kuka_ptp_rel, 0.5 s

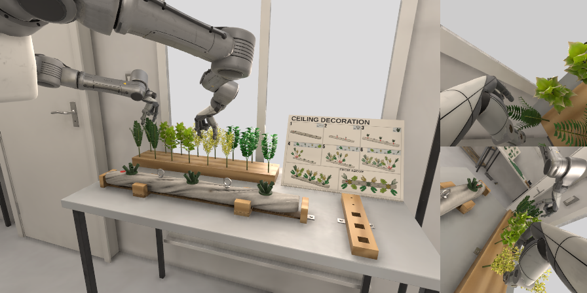R joints 61 47 -69 76 104 -45 -67, 743 -199 134, 26 -1 -97, 3 100 0, 28, tips 13 18 134, 16 78 135, 7 47 78, -11 44 70. L joints 64 28 -71 67 31 -71 60, 817 164 164, -2 27 -96, -100 -6 1, 45, tips 12 -8 134, 16 -93 135, 7 -47 80, -11 -44 71. Torso joints 887. Base. Camera -230 -679 397, 88 38 -27, 39 -92 0

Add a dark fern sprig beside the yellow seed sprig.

R: PTP_REL {A1 3.45, A2 4.56, A3 0.26, A4 7.06, A5 -0.01, A6 -2.04, A7 5.59}
R: GRIP(11.5)
R: SET_thumb({thumb_x -0.7, thumb_y 1.5, thumb_z -1.2})
R: SET_index({index_x 0.0, index_y -1.2, index_z 0.1})
R: SET_middle({middle_x 0.0, middle_y 0.1, middle_z -3.6})
R: SET_ring({ring_x 0.0, ring_y 0.1, ring_z -4.1})
L: PTP_REL {A1 -1.83, A2 -2.38, A3 -0.98, A4 -4.65, A5 -2.17, A6 3.65, A7 0.63}
